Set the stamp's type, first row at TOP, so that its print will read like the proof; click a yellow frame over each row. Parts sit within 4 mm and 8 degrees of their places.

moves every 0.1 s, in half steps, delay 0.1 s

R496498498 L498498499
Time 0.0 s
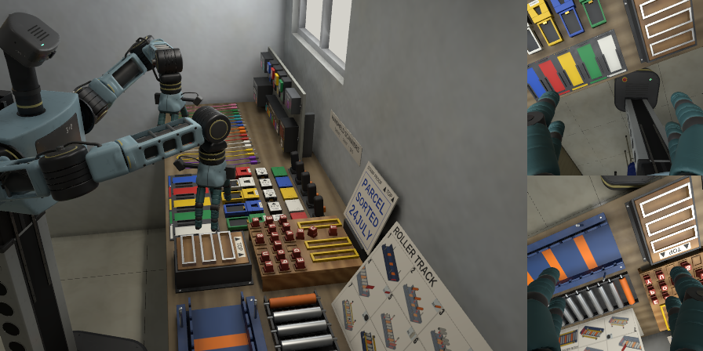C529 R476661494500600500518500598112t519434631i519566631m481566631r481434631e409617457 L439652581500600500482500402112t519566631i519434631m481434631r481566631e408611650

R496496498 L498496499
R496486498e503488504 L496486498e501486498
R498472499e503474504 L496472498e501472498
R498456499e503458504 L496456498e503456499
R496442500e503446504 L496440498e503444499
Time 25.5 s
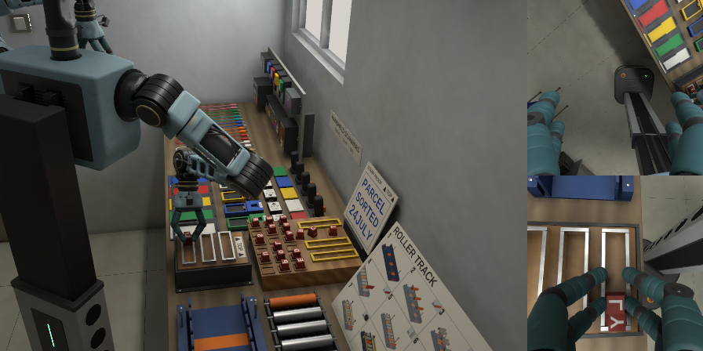C529 R452714538503589454402494482014t519485631i519515631m481516632r481484631e497645505 L375611616500600500591500458112t519566631i519434631m481434631r481566631e300570603

R495506497m500490496
hold
hold
R499500497501500498500
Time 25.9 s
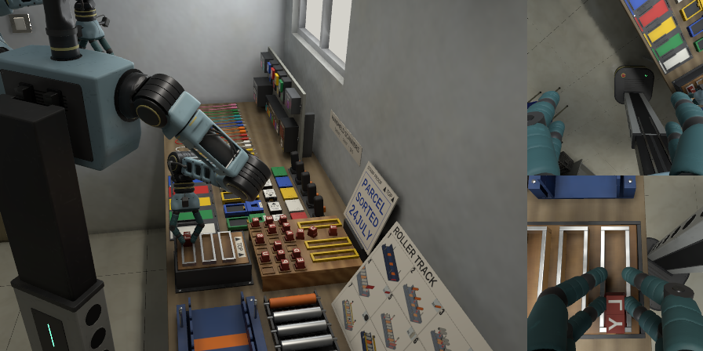C529 R451715538508589455402499482014t519485631i519515631m481516631r481484631e495647507 L375611616500600500591500458112t519566631i519434631m481434631r481566631e300570603

hold
Rm500490496
hold
hold
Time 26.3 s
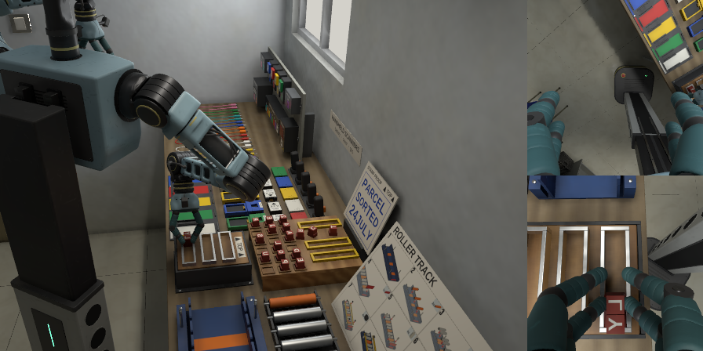C529 R451716538508589456402500482014t519485631i519515631m481516631r481484631e495647507 L375611616500600500591500458112t519566631i519434631m481434631r481566631e300570603

Rm500489496r500510497
R501500498
R502500496
hold
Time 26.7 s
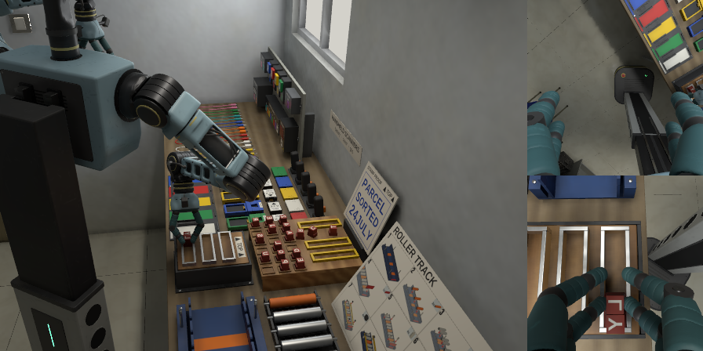C529 R451716538508589456402500482014t519485631i519515631m481516631r481484631e495647507 L375611616500600500591500458112t519566631i519434631m481434631r481566631e300570603

hold
Rr500511497
hold
hold
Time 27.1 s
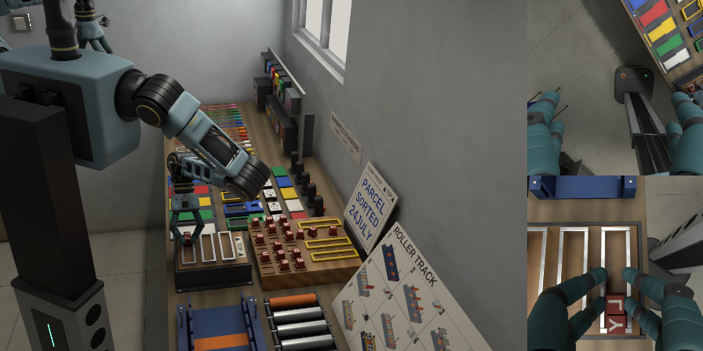C529 R451716538508589456402500482014t519485631i519515631m481516631r481484632e495647507 L375611616500600500591500458112t519566631i519434631m481434631r481566631e300570603

Rt500492500i500508500m500497497r500502497
Rm500499497r500501497
Rm500500497r500499497
Rm500501499r500499498
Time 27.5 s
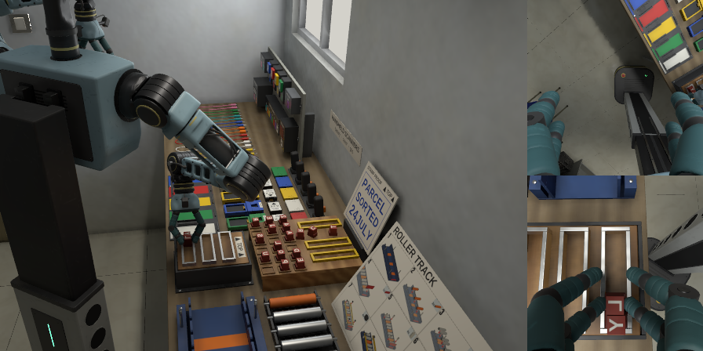C529 R451716538508589456402500482026t519478631i519521631m481517630r481483630e495647507 L375611616500600500591500458112t519566631i519434631m481434631r481566631e300570603

Rm500502500r500498499
Ri500501500m500502501r500497500
R498492499m500504501r500496501
R498478499m500504502r500496502
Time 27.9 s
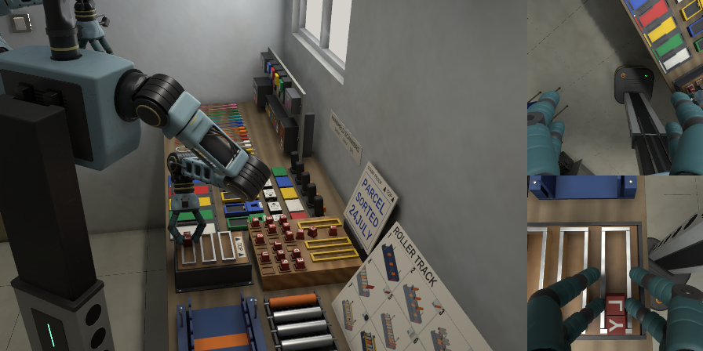C529 R451716538508589456402500482030t519477631i519523631m481519629r481481629e495647507 L375611616500600500591500458112t519566631i519434631m481434631r481566631e300570603

R506464496m500504501
R523456493m500503501r500498501
R551462487
R586474477
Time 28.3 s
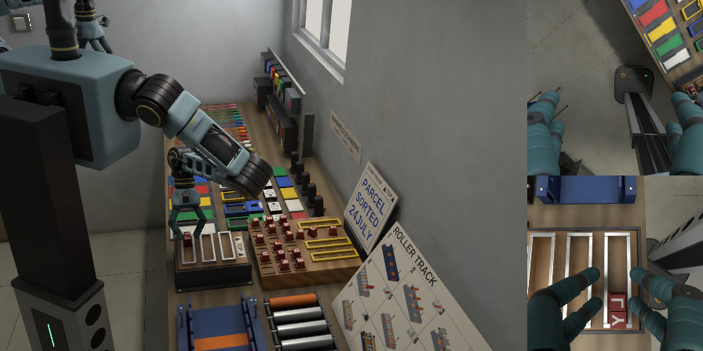C529 R453711537508589456402500482030t519477631i519523631m481522631r481478631e497645506 L375611616500600500591500458112t519566631i519434631m481434631r481566631e300570603

R618486468
R637494464
R646498460
R650498461
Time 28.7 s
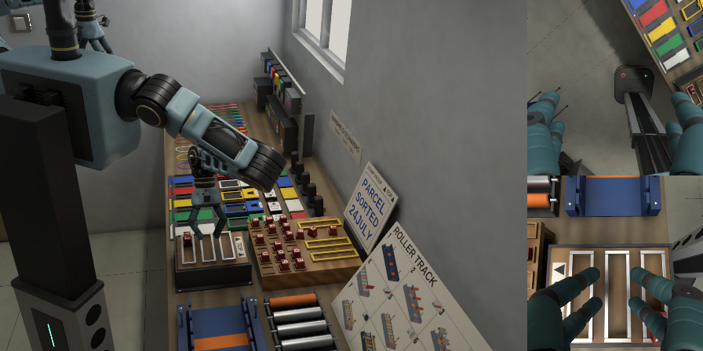C529 R470708533508589456402500482030t519477631i519523631m481523631r481477631e504636499 L375611616500600500591500458112t519566631i519434631m481434631r481566631e300570603

R650498461
R647498462
R638502462
R622508468
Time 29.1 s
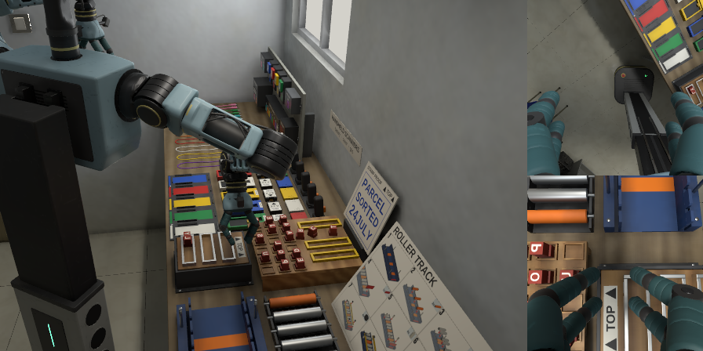C529 R492708528508589455402500482030t519477631i519523631m481523631r481477631e509623490 L375611616500600500591500458112t519566631i519434631m481434631r481566631e300570603

R597514474
R567522481
R539522488
hold
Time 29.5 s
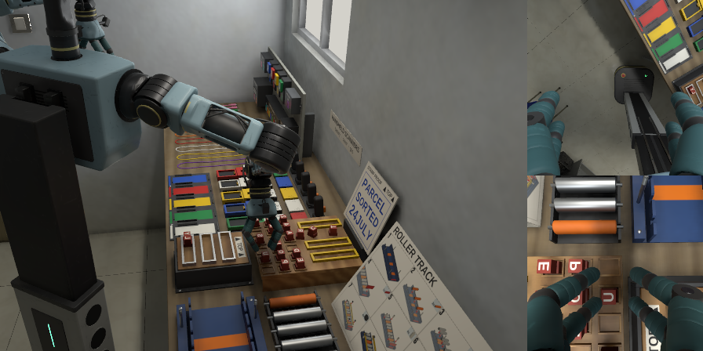C529 R507711524508589455402500482030t519477631i519523631m481523631r481477631e510617487 L375611616500600500591500458112t519566631i519434631m481434631r481566631e300570603

R506508496
hold
hold
hold
hold
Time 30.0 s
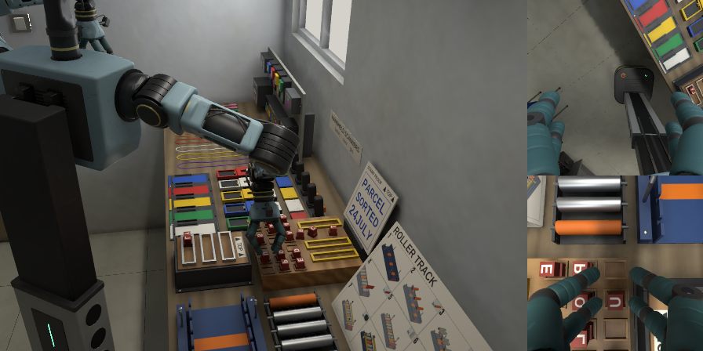C529 R509712523508589455402500482030t519477631i519523631m481523631r481477631e510617487 L375611616500600500591500458112t519566631i519434631m481434631r481566631e300570603

hold
R497498501
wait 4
R497510501
R497520501
R497530501
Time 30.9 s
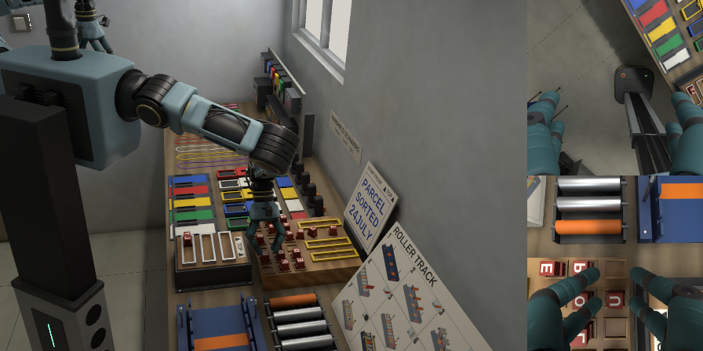C529 R509713524508589456402500482030t519477631i519523631m481523631r481477631e510618487 L375611616500600500591500458112t519566631i519434631m481434631r481566631e300570603

R497532501
R498524499
R498514499
hold
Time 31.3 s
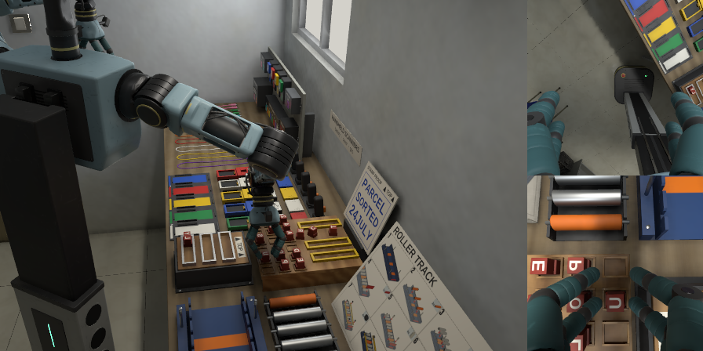C529 R509717524508589455402500482030t519477631i519523631m481523631r481477631e510621489 L375611616500600500591500458112t519566631i519434631m481434631r481566631e300570603

hold
hold
Rt500505500i500495500m500495500r500504500
hold
Rt500505500r500504500
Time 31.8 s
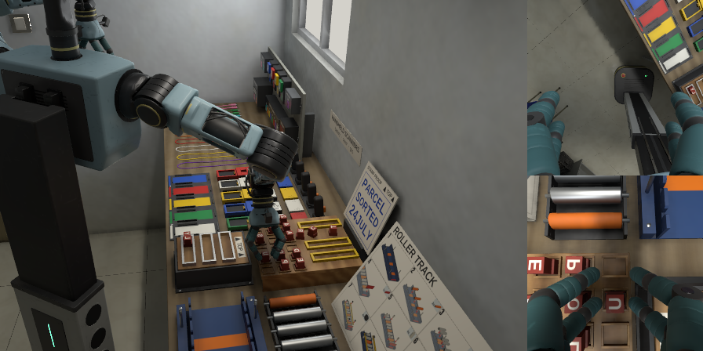C529 R509718524508589456402500482029t519477631i519522631m481522631r481478631e509621489 L375611616500600500591500458112t519566631i519434631m481434631r481566631e300570603

Rt500505500i500495500m500495500r500504500
Rr500504500
Rt500508497i500488496m500488496r500511496
Rt500515493i500476489m500476489r500524489
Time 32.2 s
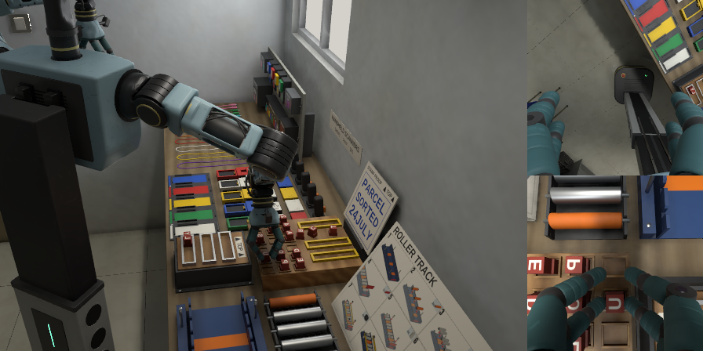C529 R509718524508589456402500482016t519484631i519517631m481517631r481482631e509621489 L375611616500600500591500458112t519566631i519434631m481434631r481566631e300570603

Rt500517491i500473485m500472485r500528485
R498496499t500495503i500507503m500500501r500501501
R498480499t500492504
R496462498
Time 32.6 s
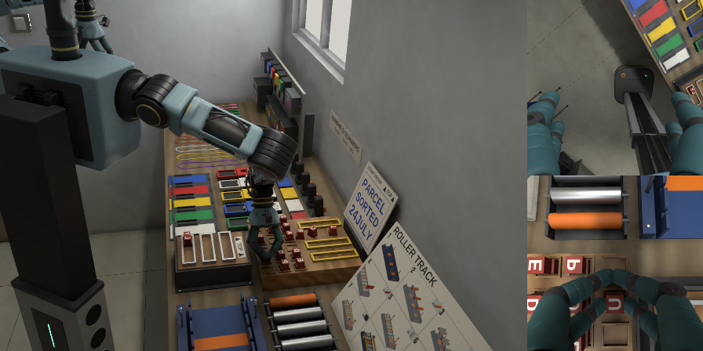C529 R509718524508589455402500482000t519492628i519504626m481515630r481484630e509621489 L375611616500600500591500458112t519566631i519434631m481434631r481566631e300570603

R489446499t500496501
R474442503t500499500r500503500
R441452507m500497499
R408470511r500504500
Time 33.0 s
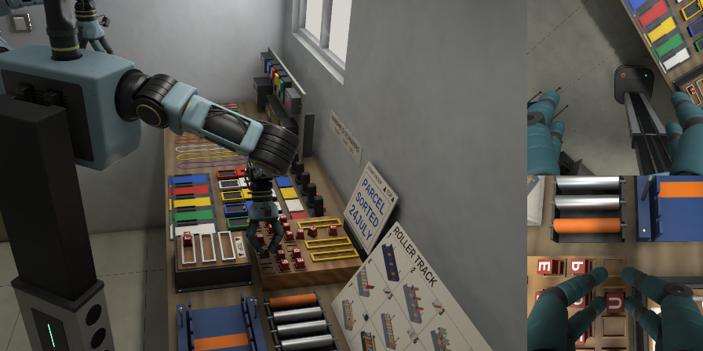C529 R508712524509589456402500482013t519485631i519514631m481517632r481483632e510617487 L375611616500600500591500458112t519566631i519434631m481434631r481566631e300570603

R376486513m500496499r500504499
R357494515e490552531
R347496517
R345498518m500495498r500504498
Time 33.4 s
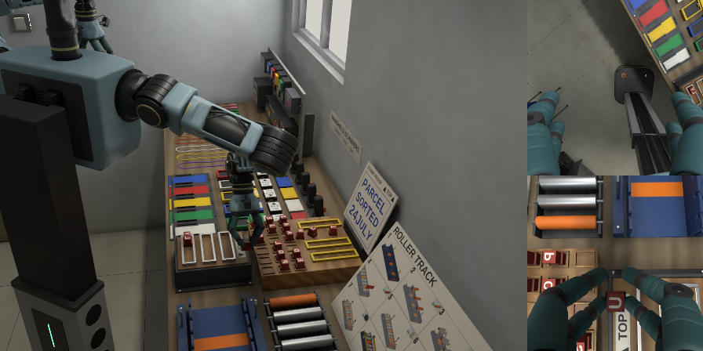C529 R492708526509589456402500481013t519485631i519515631m481517632r481484632e510621489 L375611616500600500591500458112t519566631i519434631m481434631r481566631e300570603

R345498518499502502500
R351500519
R365502517m500495498r500505498
R384506515m500495498
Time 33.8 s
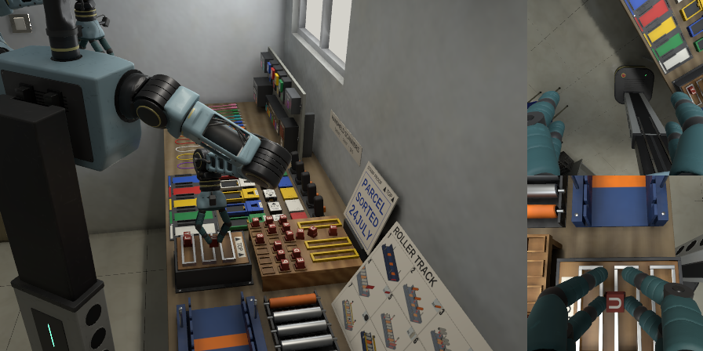C529 R469708529509589455402501482013t519485631i519515631m481516631r481484632e506632496 L375611616500600500591500458112t519566631i519434631m481434631r481566631e300570603

R417514511m500494498
R446520510
R473518505r500506498
hold
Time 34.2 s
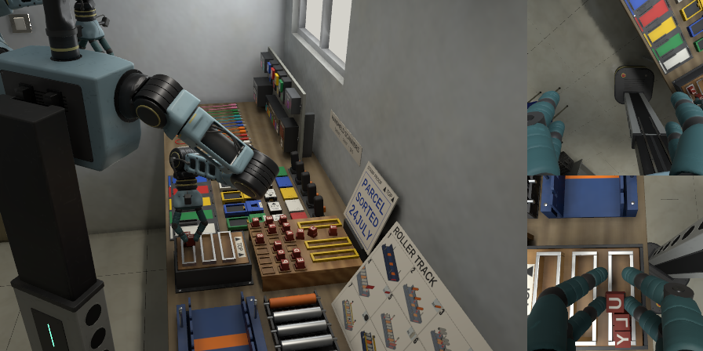C529 R454710532508589455402500482013t519485631i519515631m481516631r481484631e499642502 L375611616500600500591500458112t519566631i519434631m481434631r481566631e300570603

hold
Rm500493498
hold
Rr500507497
Rm500493498
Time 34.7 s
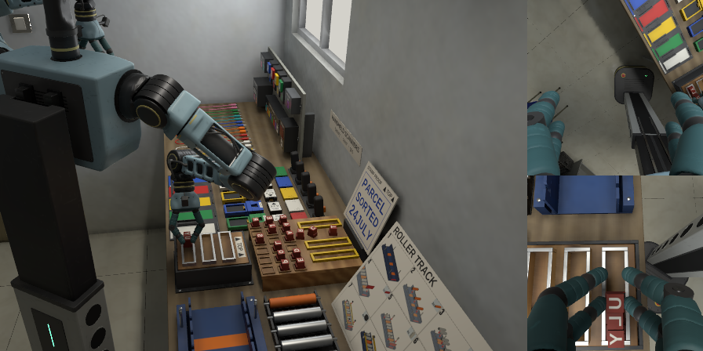C529 R452711532508589455402500482013t519485631i519515631m481516631r481484631e498644503 L375611616500600500591500458112t519566631i519434631m481434631r481566631e300570603

hold
Rm500492498
R501500498r500507498
hold
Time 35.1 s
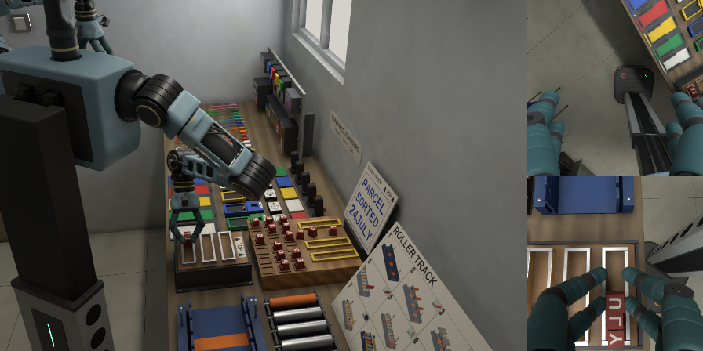C529 R452711532508589455402500482013t519485631i519515631m481516631r481484631e498644502 L375611616500600500591500458112t519566631i519434631m481434631r481566631e300570603

Rr500508498
hold
Rm500492497
hold
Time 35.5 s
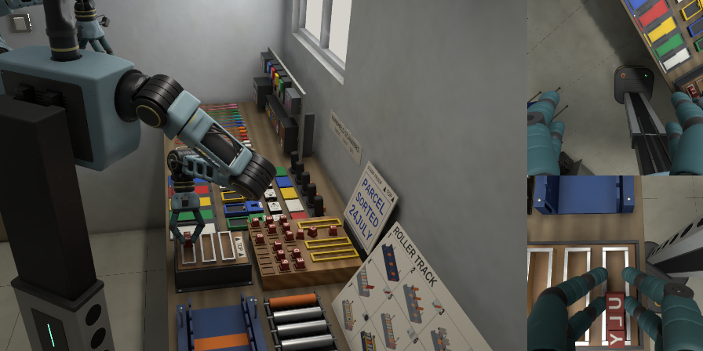C529 R452711532508589455402500482013t519485631i519515631m481516632r481484631e498643502 L375611616500600500591500458112t519566631i519434631m481434631r481566631e300570603

Rm500491497r500509497
R500500500500500504500
R502500505498500514500
R503502508497500521500
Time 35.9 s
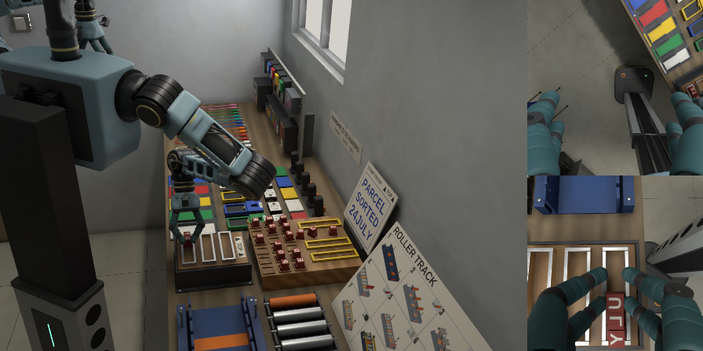C529 R452711532508589455402499482013t519485631i519515631m481516631r481484631e498643502 L375611616500600500591500458112t519566631i519434631m481434631r481566631e300570603

R505504507497500521500
R505506503497500516500r500510497
R506508501
R505510498500500500500
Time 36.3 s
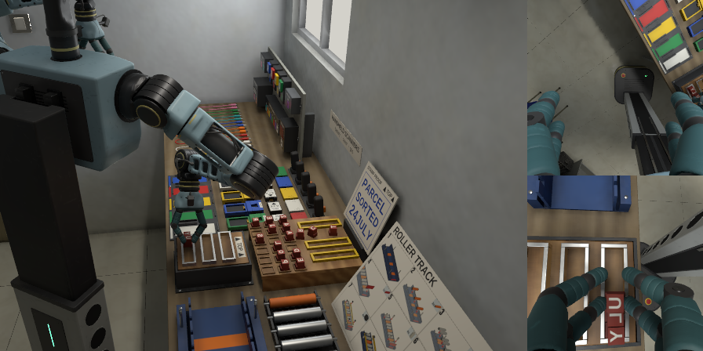C529 R453712533499589453402489482013t519485631i519515631m481516631r481484631e500642502 L375611616500600500591500458112t519566631i519434631m481434631r481566631e300570603

R499512497502500492500m500491496
R495512497502500486500m500490496
R492514498504500482500
R492512498504500482500r500510496
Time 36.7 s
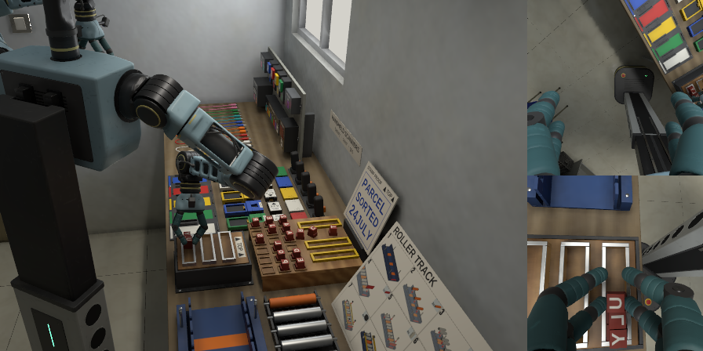C529 R453713533500589454402491482013t519485631i519515631m481516631r481485631e499643502 L375611616500600500591500458112t519566631i519434631m481434631r481566631e300570603

R493510497504500487500
Rm500489496
hold
hold
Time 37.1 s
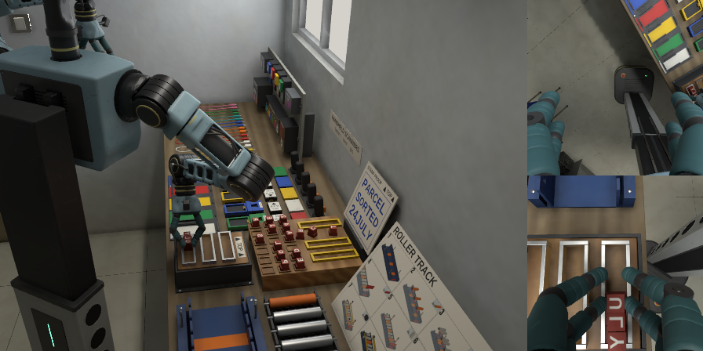C529 R452715533507589455402499482013t519485631i519515631m481516631r481485631e497645503 L375611616500600500591500458112t519566631i519434631m481434631r481566631e300570603

R498500499m500488496
hold
Rt500498500i500502500m500489496r500508496
Rt500492500i500508500m500497497r500501497
Rm500499497r500500497
